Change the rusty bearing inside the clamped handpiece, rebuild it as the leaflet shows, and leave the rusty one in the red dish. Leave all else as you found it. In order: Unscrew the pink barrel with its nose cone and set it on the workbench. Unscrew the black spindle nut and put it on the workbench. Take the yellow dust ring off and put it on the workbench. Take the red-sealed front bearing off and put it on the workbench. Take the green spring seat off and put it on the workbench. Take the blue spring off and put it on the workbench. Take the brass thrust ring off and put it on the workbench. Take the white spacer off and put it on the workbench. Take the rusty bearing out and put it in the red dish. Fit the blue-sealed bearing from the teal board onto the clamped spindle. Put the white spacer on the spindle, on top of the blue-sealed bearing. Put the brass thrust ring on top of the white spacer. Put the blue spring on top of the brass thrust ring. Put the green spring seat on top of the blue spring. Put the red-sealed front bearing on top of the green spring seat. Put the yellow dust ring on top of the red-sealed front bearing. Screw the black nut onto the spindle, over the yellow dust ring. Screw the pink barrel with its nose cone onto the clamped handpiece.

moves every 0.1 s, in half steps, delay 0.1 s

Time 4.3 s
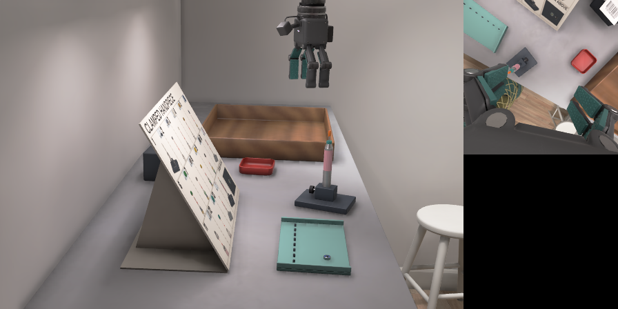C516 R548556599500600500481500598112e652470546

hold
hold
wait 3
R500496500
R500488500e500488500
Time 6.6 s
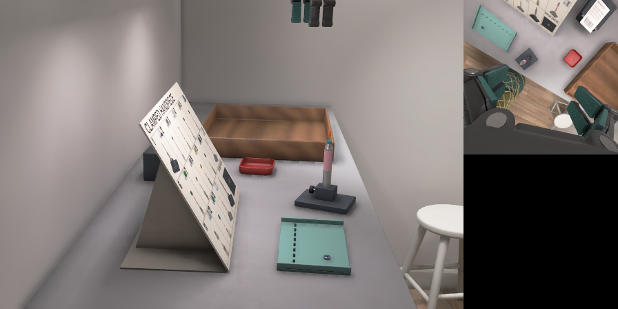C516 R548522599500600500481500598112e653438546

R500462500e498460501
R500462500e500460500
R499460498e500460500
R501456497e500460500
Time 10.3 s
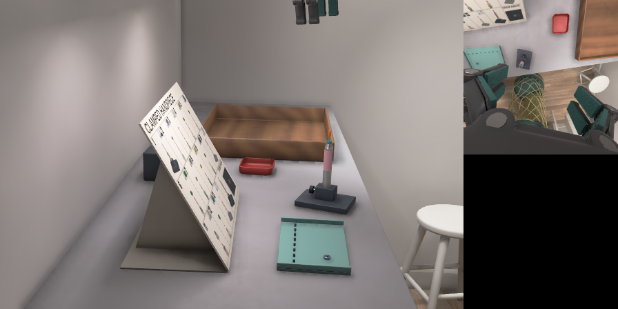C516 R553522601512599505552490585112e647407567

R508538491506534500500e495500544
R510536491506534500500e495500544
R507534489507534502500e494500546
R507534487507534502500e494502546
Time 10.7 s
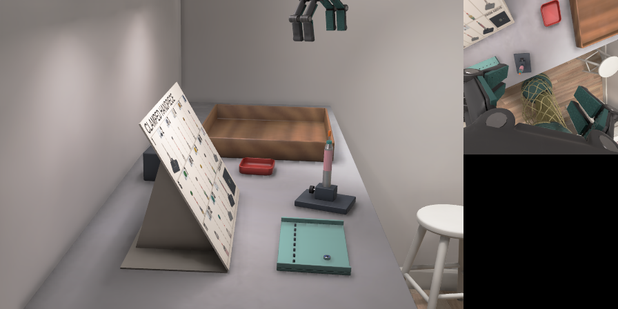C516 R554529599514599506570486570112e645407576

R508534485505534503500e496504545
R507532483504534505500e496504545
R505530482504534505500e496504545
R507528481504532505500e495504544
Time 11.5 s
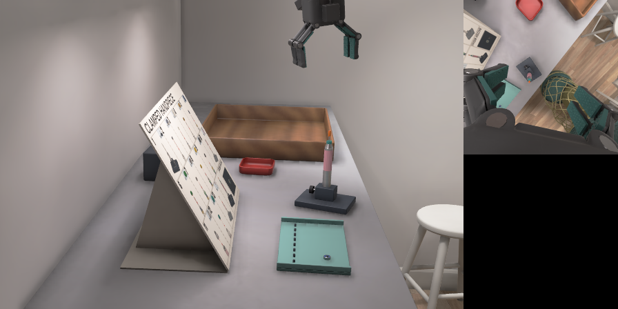C516 R557543591511599507597488523112e643409595

R505518477500528506500e498508539
R505516477500526506500e498508539
R502512479498524507500e499508536
R502510480497522505500e498508532
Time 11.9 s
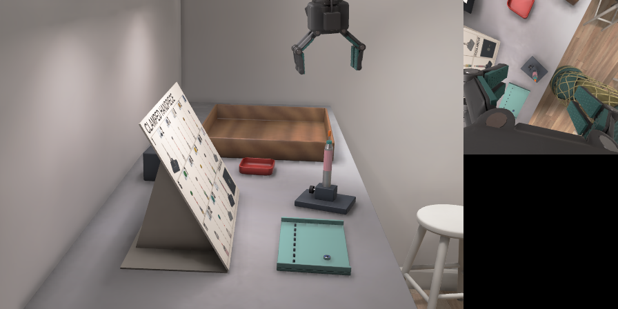C516 R557547586507600505600493502112e642411603

R504510480497520505500e499508530
R502508480497520505500e499506530
R503506482497518505500e500506525
R503506484497516505500e499506523
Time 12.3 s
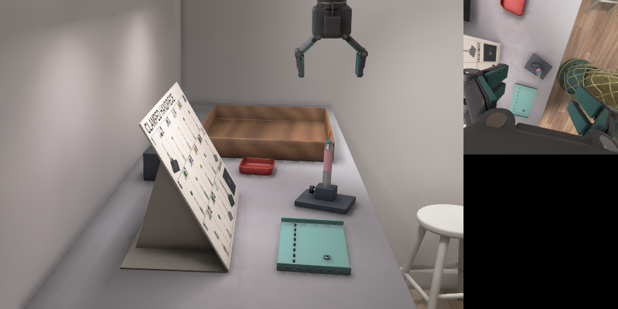C516 R558549582504600503599497486112e642412609

R501504485497514505500e500506521
R500502487497512503500e499506517
R501502491499508503500e499504515
R501502491499506503500e499504511
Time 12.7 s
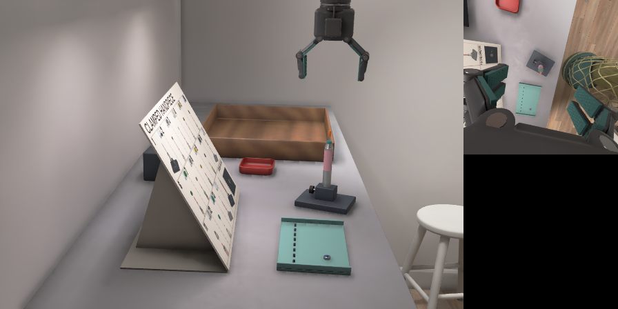C516 R558550579501600501597499476112e641413613

R502500493498506501500e500502506
R501500496e499502504
Re499502503
hold
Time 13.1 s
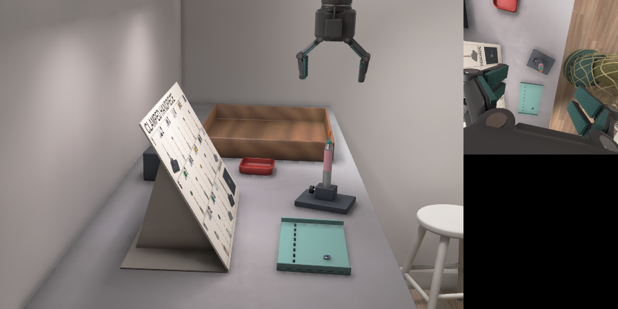C516 R558551578500600500596500473112e641414615

hold
R503522503501500502460
R502548508501500502460
R503562510500500500460e461516498
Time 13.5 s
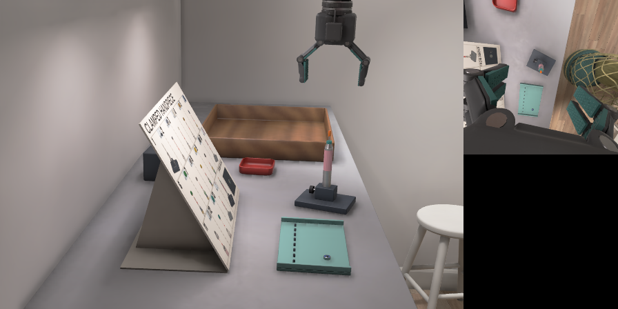C516 R559554579500600500596500473105e640414614

R503562510500500500460e460518500
R503548510500500500460
R504532505500500500460
R503516501500500500460
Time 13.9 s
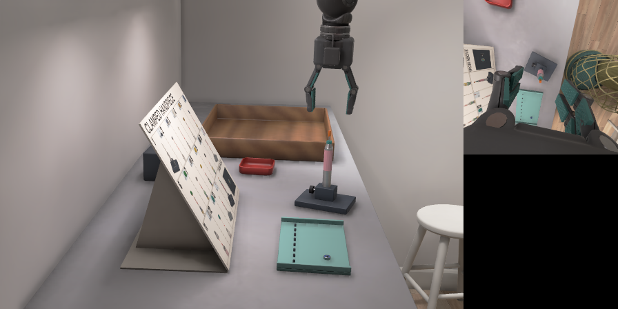C516 R559566581500600500596500473072e632418613

R500504500501500502460
R500498500500500500477
R502498499500500500500
hold
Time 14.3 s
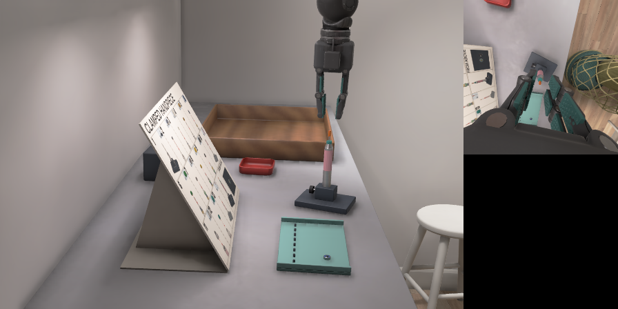C516 R559567581500600500596500473026e631418613

hold
hold
hold
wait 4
R500514485
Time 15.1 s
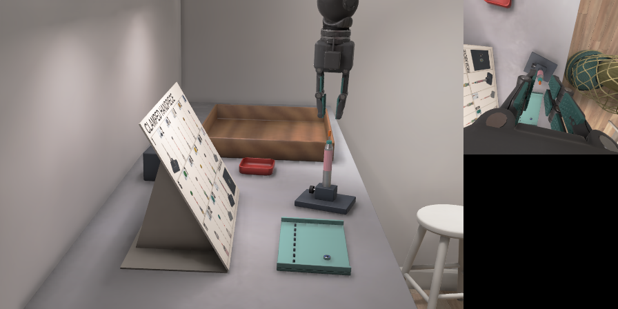C516 R559567581500600500596500473026e631418613

R498534475
R496556480e452522475
R498570492e443530480
R500570500e445530480
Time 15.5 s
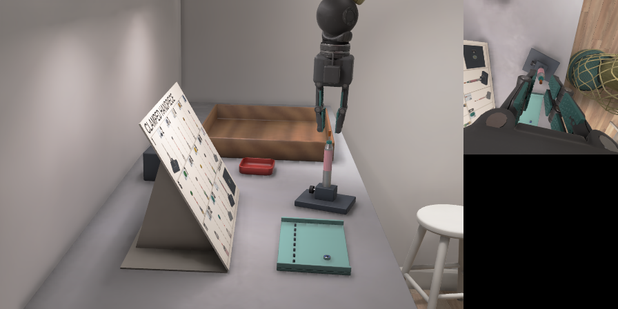C516 R559576577500600500596500474026e625421608

R500558500e454526481
R501540497e468520485
R501528497e478514490
R502516499
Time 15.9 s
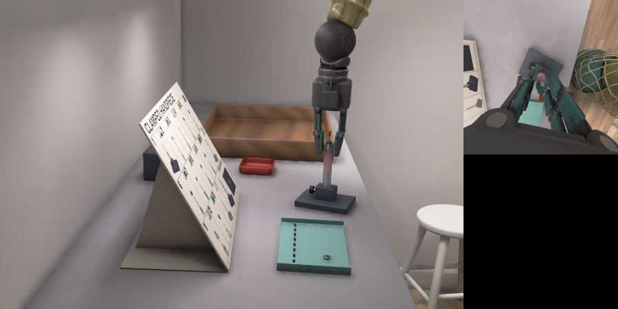C516 R559588578500600500596500473026e614426604

R500508500
R500502500
hold
R500500500500500500491
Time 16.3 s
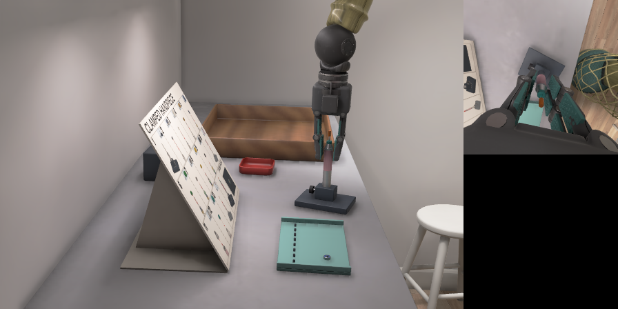C516 R559590578500600500596500473026e612427603

R500500500
hold
hold
R499500498500500500491
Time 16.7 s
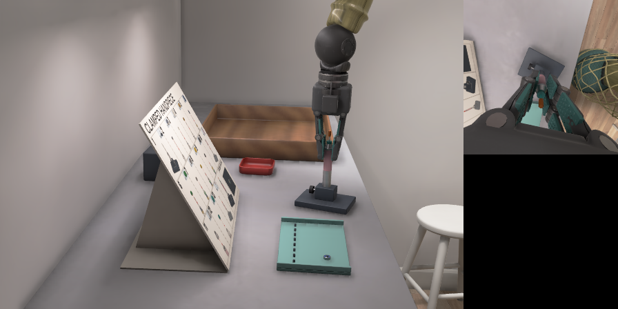C516 R559590578500600500596500473017e612427604

hold
hold
hold
hold
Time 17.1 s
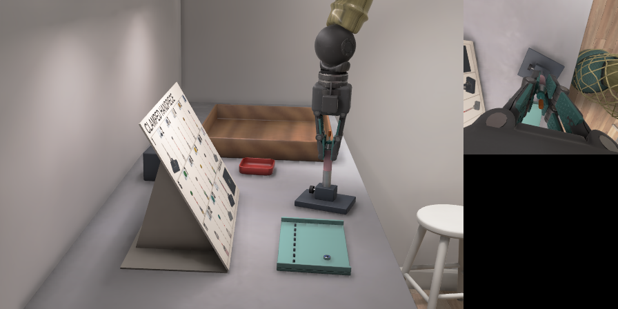C516 R559590578500600500596500474014e612428604

hold
hold
R499498498500452500500
R499498498500402500500e500522578
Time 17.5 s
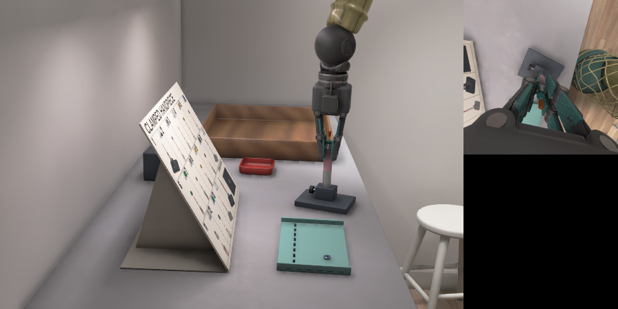C516 R559590578500600500598500478014e612428604

R499498498500382500500e500534601
R499498498497382499500
R499498498497382499500e500548605
R499498498499382498500e499552601
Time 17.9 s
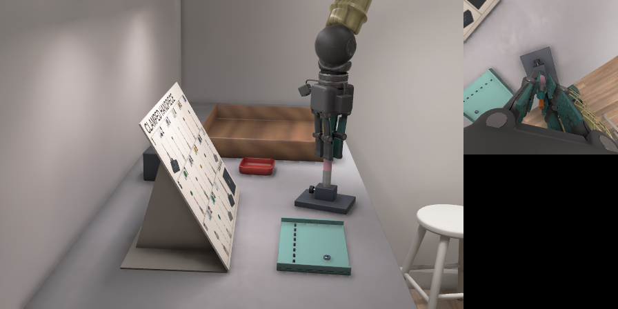C516 R559590578500600500580500560014e612434621

R499498498499382498500e498558599
R499500498499382498500e499560590
R499500498499384498500
R499500498499388498500e501556569
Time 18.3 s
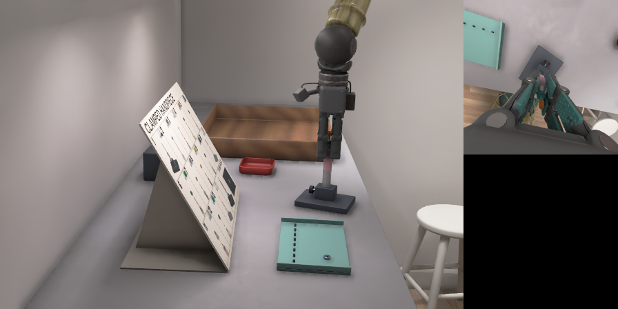C516 R559590578500600500503500600014e612445641

R499500498499390498500
R499500498499392498500e500548552
R501500497499394498500
R501500497499394498500e498544540
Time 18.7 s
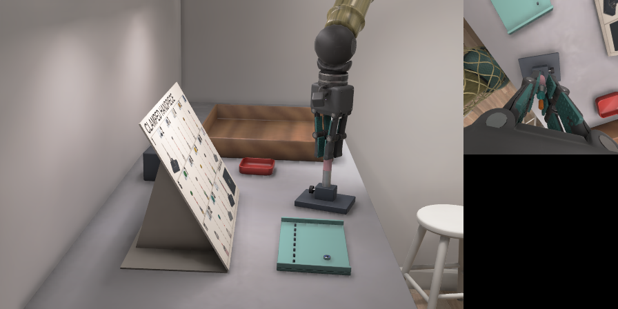C516 R559590578500600500428500570014e612456654

R501500497499394498500
R500500500499394498500e500540534
R501500497500394500500
R502500499499396498500e500536527
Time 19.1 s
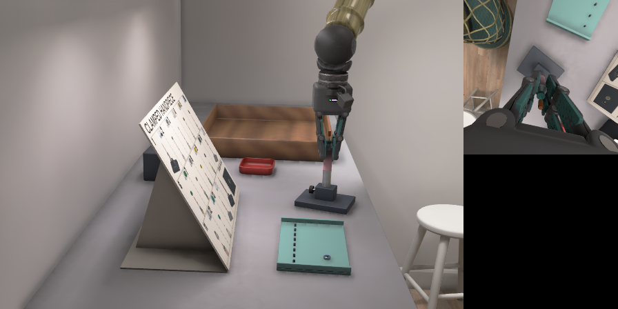C516 R559590578500600500400500496014e612464661

R500500500499398498500
R500500500499400498500e500530521
R500500500499400498500
R500500500499398498500e499526517
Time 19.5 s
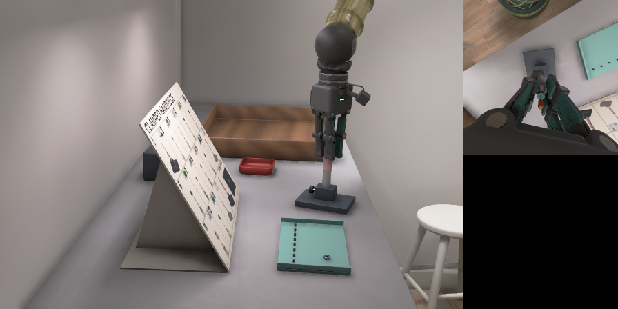C516 R559590578500600500432500427014e612471666

R500500500501398497500e497528516
R500500500501400497500
R500500500499400498500
R500500500499408498500e499518509
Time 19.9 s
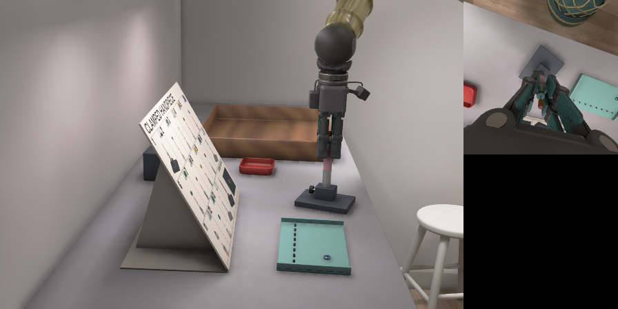C516 R559590578500600500502500400014e612476670

R500500500502446499500
R500500500502482499500
hold
hold
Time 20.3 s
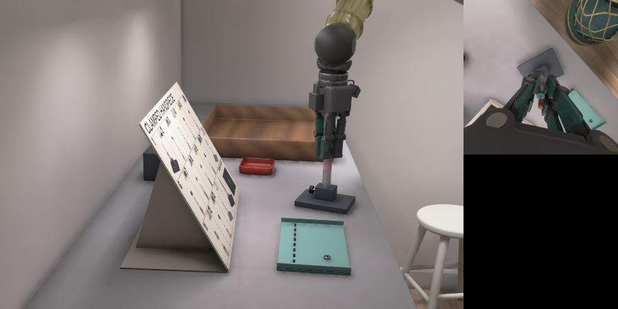C516 R559590578500600500536500407014e612478671

R500500500500502500510
hold
hold
R501500497502500499500
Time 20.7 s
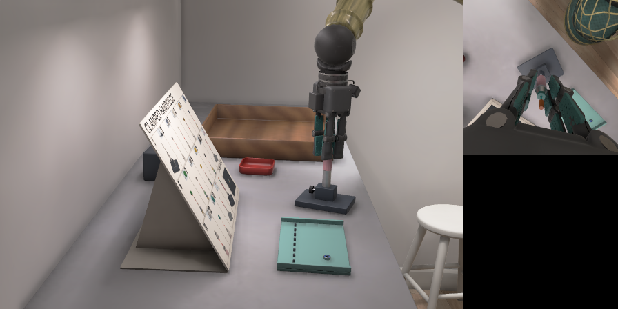C516 R559590578500600499535500406024e613479672

R501500497502510499500
R501498497500548500500e498496494
R500498500500584500500
R500500500500598500500e501482489
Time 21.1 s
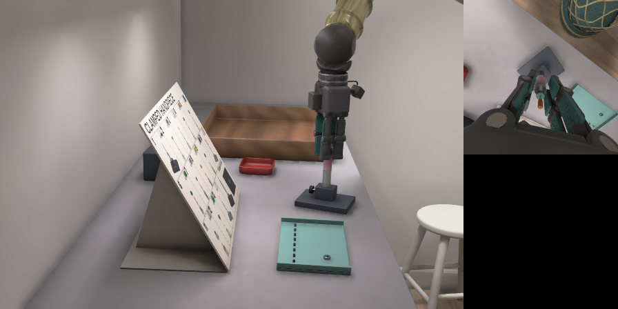C516 R559590578500600500511500401024e612478671

R501498497501602502500
R501498497501602502500e500478487
R502498499500602500500
R500500500500602500500e499476484
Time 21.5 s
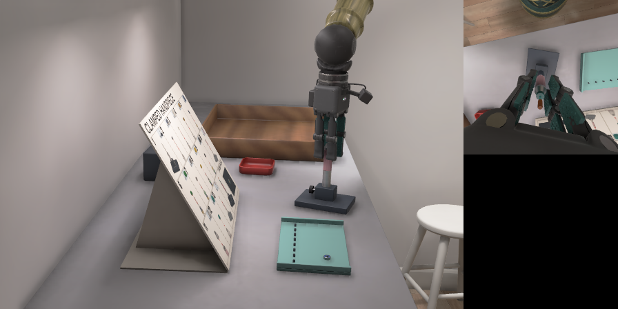C516 R559590578500600500439500421024e612473668

R499500498501602502500
R501498497501602502500e500472481
R502498499500602500500
R500498500500602500500e501470477
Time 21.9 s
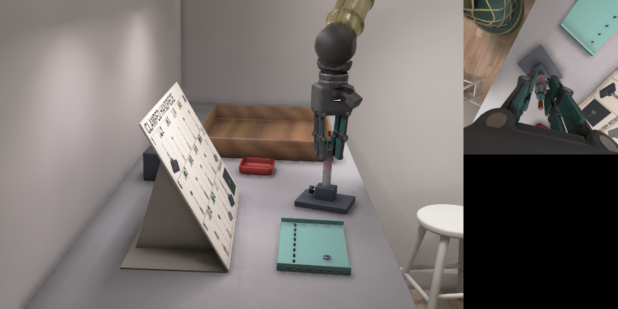C516 R559590578500600500401500487024e612467664

R499500498500604500500
R499500498500606500500e499464469
R499498498501606502500e500464468
R502498499501606502500
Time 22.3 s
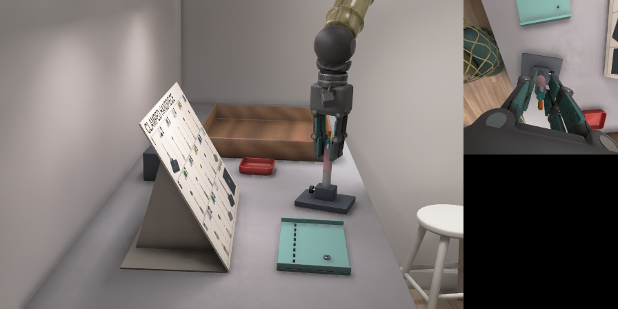C516 R559590578500600500422500562024e612460658

R502498499500606500500e501456456
R499498498500606500500e499456452
R499500498500608500500e500454446
R499498498500610500500e499452437
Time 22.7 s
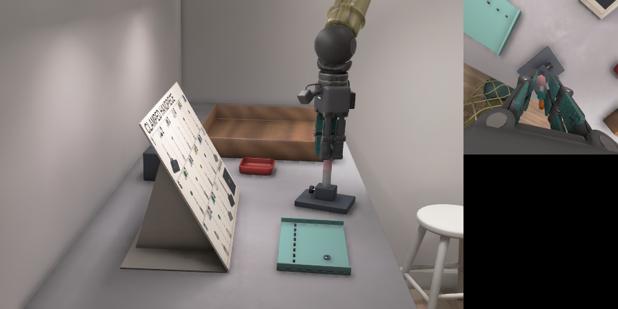C516 R559590578500600500492500600024e612450648

R499498498500612500500e501450430
R502498499500612500500e501450422
R502498499501612502500e501452418
R499498498501608502485
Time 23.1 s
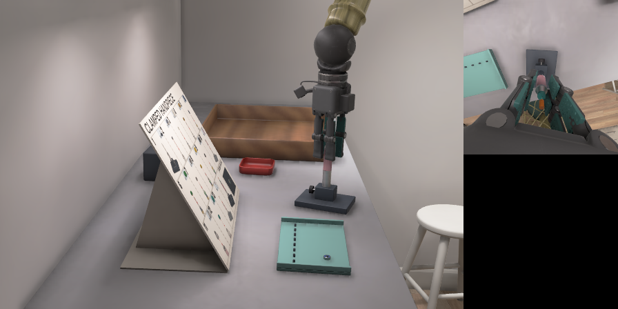C516 R559590578500600500570500571024e612439633

R499500498500572500500
R500498500500528500500
R500500500
R499498498500496500500
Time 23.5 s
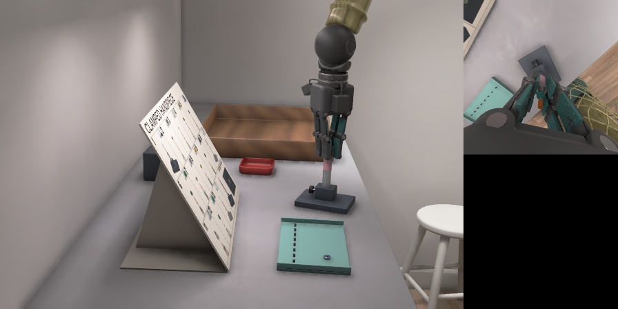C516 R559590578500600500594500534014e612433620

R499498498500460500494e499518538
R501498497500414500500e499536576
R502500499499392498500e500548592
R500500500499386498500
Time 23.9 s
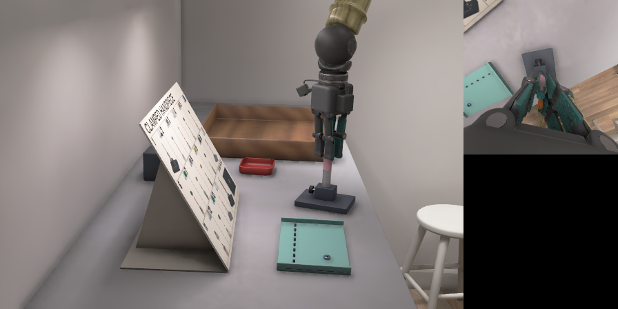C516 R559590578500600501572500570014e612436627

R499498498499386498500e499556584
R499498498499386498500e499560582
R501500497499388498500e498558572
R501500497497390499500
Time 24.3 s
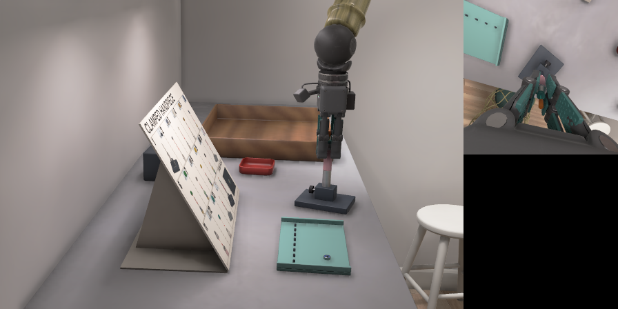C516 R559590578500600501505499600014e612447644

R501500497499390498500e500550552
R501500497500392500500
R501500497499392498500e499548544
R501500497499392498500
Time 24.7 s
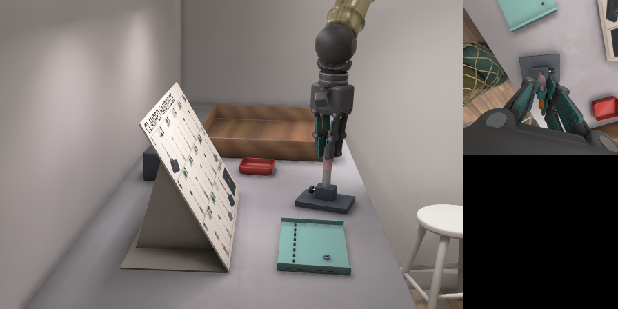C516 R559590578500600500423500564014e612457655

R502500499499394498500e501540535
R501500497499396498500
R502500499499396498500e500536527
R502500499499398498500
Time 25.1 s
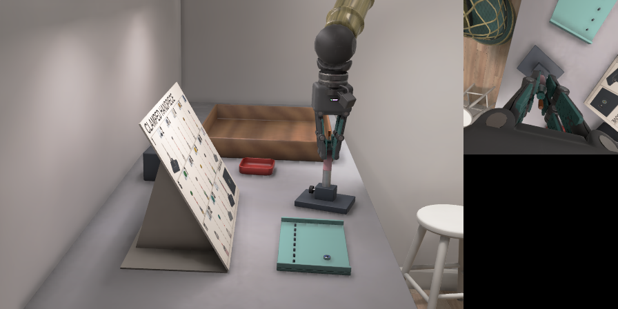C516 R559589578500600500401500489014e612465662

R502500499499398498500e500532521
R502500499499398498500
R502500499499398498500e499528517
R502500499501398497500
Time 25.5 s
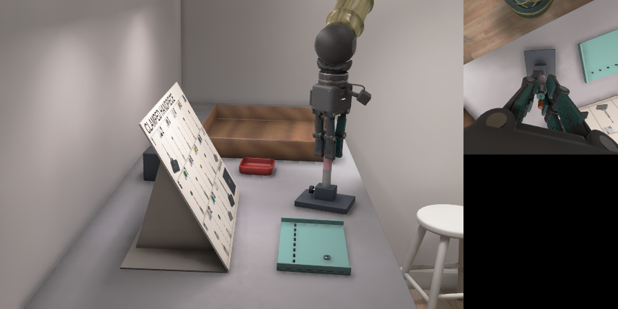C516 R559589578499600500437499422014e613472667

R502500499501398497500e498526513
R500500500501398497500
R500500500499398498500
R502500499499422498500e499516509
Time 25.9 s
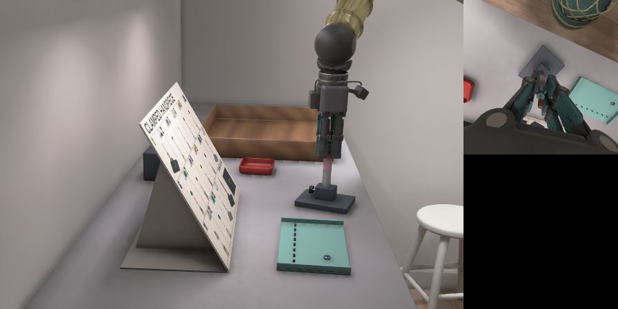C516 R559589578500600500510500400014e613477670

R502500499502464499500
hold
hold
R500500500500500500510
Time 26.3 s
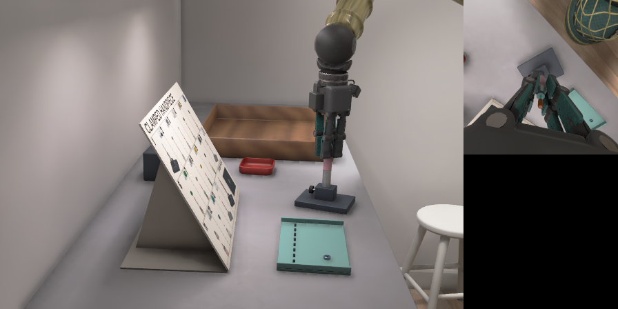C516 R559589578500600500535500406014e613479672

hold
R502500499502500499500
hold
R499498498500508500500
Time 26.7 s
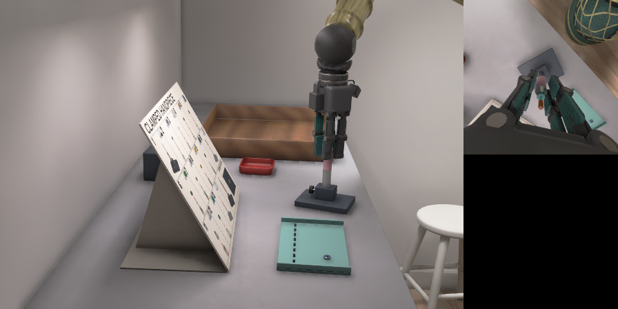C516 R559590578500600500535500406024e613479672

R499498498500544500500
R500500500500580500500e499486492
R499500498500598500500
R501498497500602500500e501482489
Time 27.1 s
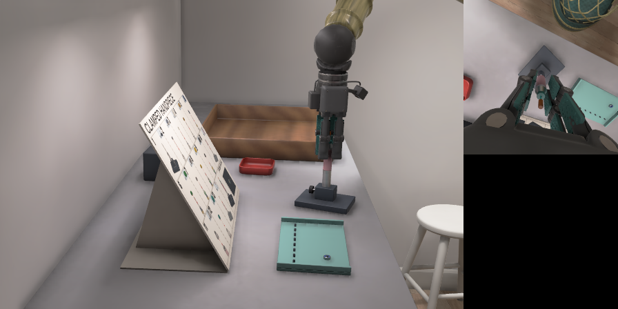C516 R559590578500600500494500400024e612477670

R501498497501602502500
R502500499501602502500e500478487
R500498500500602500500
R499498498500602500500e499476484
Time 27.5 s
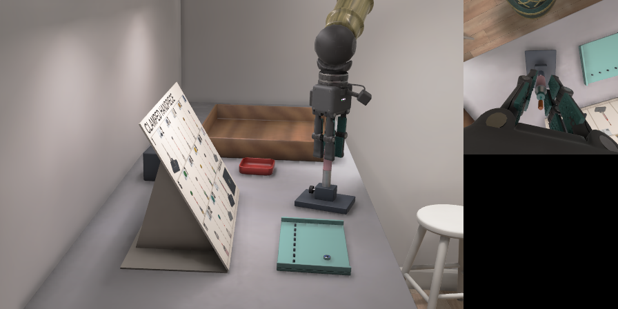C516 R559590578500600500432500426024e612472668

R500498500500602500500
R501500497500602500500e500472479
R501498497503602501500e499472477
R501498497501600502500
